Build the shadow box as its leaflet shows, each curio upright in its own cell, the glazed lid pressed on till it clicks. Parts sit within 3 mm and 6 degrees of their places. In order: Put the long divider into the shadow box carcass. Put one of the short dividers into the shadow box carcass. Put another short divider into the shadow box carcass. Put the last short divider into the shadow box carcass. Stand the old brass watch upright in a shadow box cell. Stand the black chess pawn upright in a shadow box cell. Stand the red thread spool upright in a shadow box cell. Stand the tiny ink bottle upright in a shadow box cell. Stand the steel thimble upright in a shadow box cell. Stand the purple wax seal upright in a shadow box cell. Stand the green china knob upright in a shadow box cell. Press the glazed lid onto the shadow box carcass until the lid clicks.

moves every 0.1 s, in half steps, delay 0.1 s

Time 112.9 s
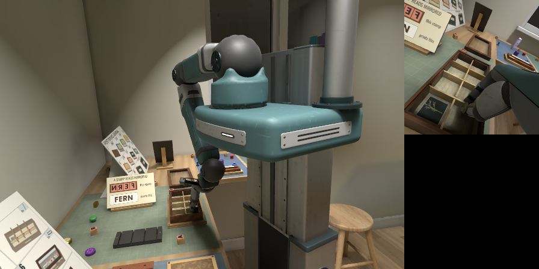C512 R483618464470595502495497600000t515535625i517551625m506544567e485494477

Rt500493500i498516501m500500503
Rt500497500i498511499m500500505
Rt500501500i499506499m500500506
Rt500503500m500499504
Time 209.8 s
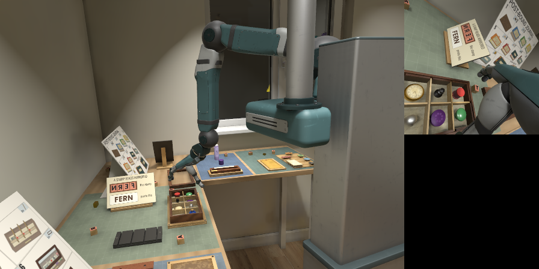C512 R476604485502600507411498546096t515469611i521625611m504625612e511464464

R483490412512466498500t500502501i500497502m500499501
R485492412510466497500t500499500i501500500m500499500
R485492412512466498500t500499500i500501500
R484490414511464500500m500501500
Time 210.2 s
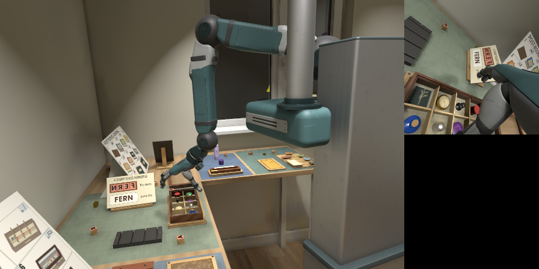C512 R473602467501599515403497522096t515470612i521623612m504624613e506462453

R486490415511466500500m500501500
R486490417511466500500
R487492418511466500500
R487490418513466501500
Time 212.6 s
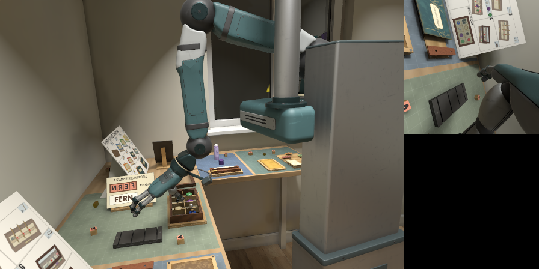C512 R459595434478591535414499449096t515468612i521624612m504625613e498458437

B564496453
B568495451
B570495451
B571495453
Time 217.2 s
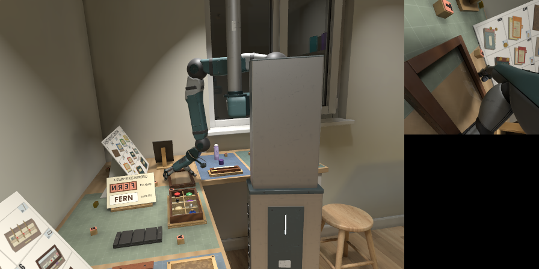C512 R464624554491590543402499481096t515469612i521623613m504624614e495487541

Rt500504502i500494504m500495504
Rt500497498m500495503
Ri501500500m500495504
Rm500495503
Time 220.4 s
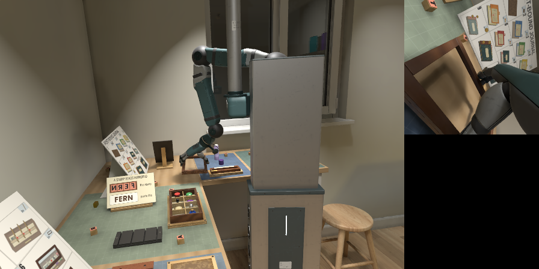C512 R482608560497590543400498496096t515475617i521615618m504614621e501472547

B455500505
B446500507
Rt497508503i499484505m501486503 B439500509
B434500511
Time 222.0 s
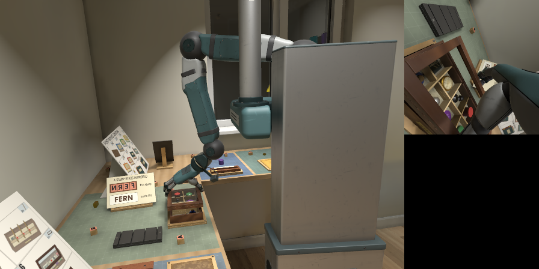C512 R475608477493590543401499487096t515476617i521615618m505614621e494472467

Rt498509503i500484505m500485503
hold
hold
hold
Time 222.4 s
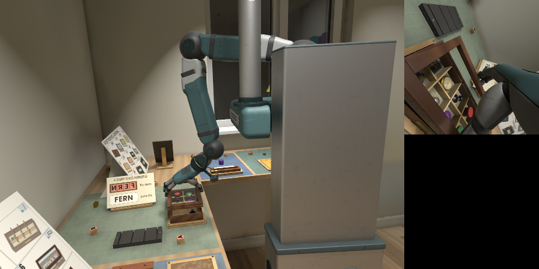C512 R475608477493590543401499487096t516476617i522615618m505614621e494472467

R500508494500498500500
R500518489
R500524489500498500500
R501522492500498500500
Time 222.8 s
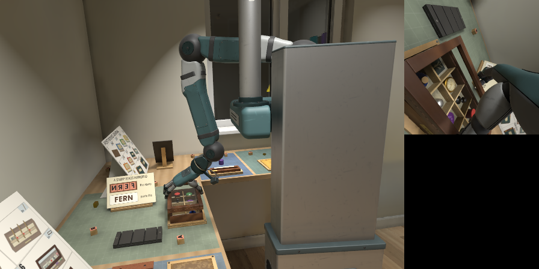C512 R475611476492590543401499486096t516476617i522615618m505614621e493475466

R502516494i500483506
R501514496
hold
hold
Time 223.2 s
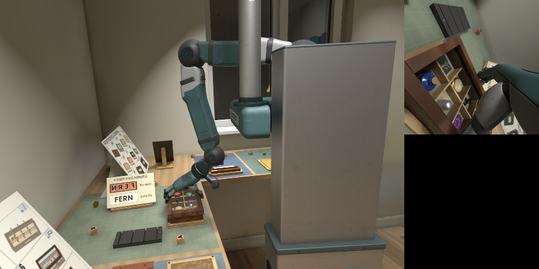C512 R475614475492590543401499485096t516476617i522615618m505614621e493479466

hold
R500504500
R500512500
R500514500i499482505
R502516501
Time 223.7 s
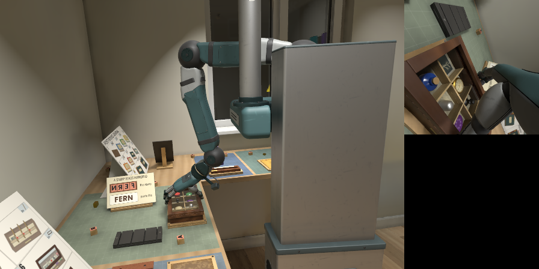C512 R475615475492590543401498485096t515476617i522615618m505614621e492480466

R499516502
R499514502t502518507i500487505m500492501
hold
hold
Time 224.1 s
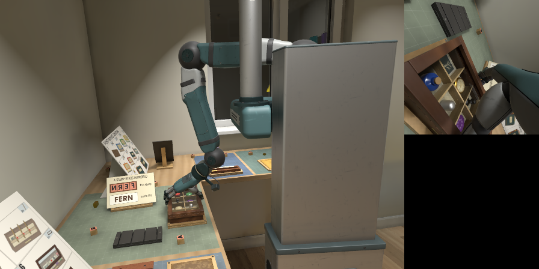C512 R475615475492590543401498485096t514476617i520616617m504615620e492480466

hold
R497510501
R497508501
R498504499
R500504500t502515506i500490504m500494501
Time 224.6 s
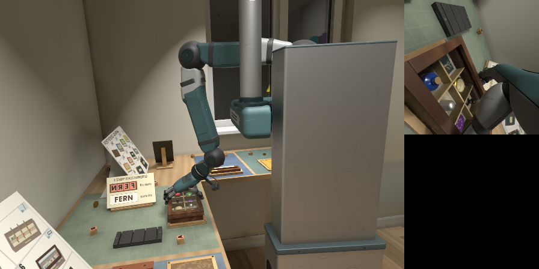C512 R475615475492590543401499485096t514475617i521616618m504615620e492480466

R499504502t500505502i500497501m500498500
Rt499499499i500501499m500501499
R500504500500500500500t499497498i500503498m500503498
R498504499t501494496i500504496m500505496
Rt499492492i500510492m500511491
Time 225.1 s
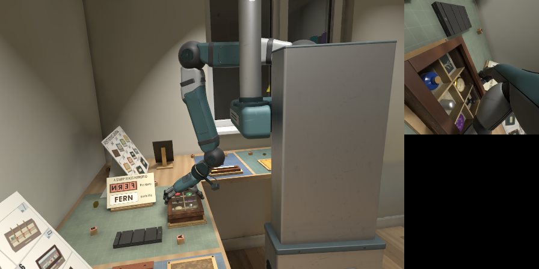C512 R475615475493590543401499485096t514473615i521619616m504617619e493480466

Rt499494492i500509493m500509493
Rt499496494i500504498
Rt501500500
Rt501501502
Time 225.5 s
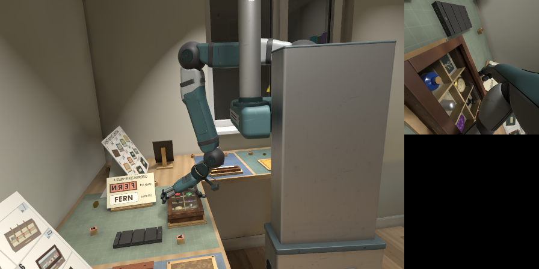C512 R475616475493590543401499485096t514466608i521626610m504627611e492480466

hold
Rt501501502
Rt501501501
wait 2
R500484500
R500466500t500501501
R502448501
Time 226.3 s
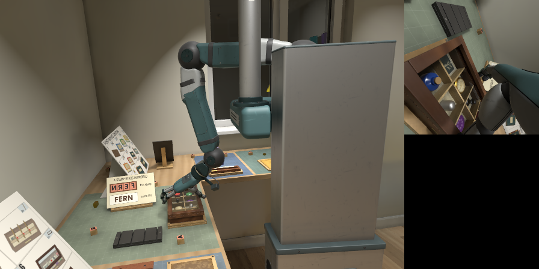C512 R475614475492590543401499485096t515467610i521626611m504627611e493477465

R502436501
R500428500
R500430500
R499444502
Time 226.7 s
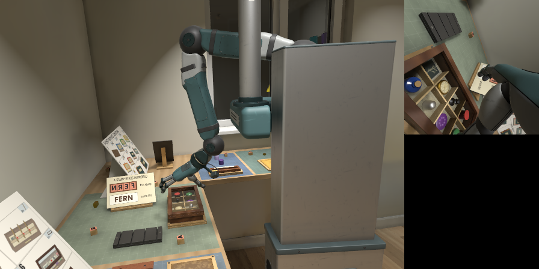C512 R475600475492590543401499485096t515468610i521626611m504627611e496462464

R501460503
R499480502
R500494500
R500500500
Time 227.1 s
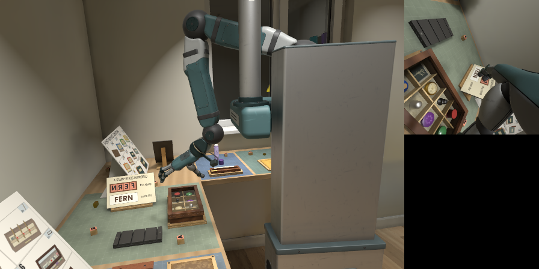C512 R475593475492590543401499485096t515468610i521626611m504627611e498457463

hold
hold
hold
hold
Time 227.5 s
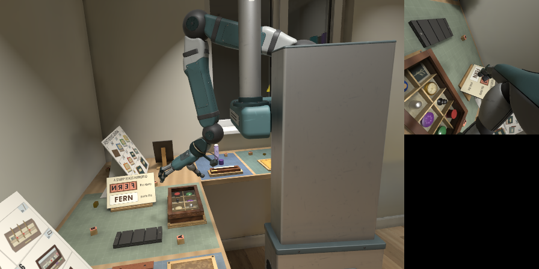C512 R475593475492590543401499485096t515468610i521626611m504627611e498457464

hold
hold
hold
hold
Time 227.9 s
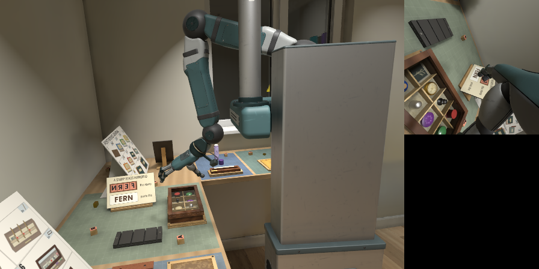C512 R475593475492590543401499485096t515468610i521626611m504627611e498457464

done
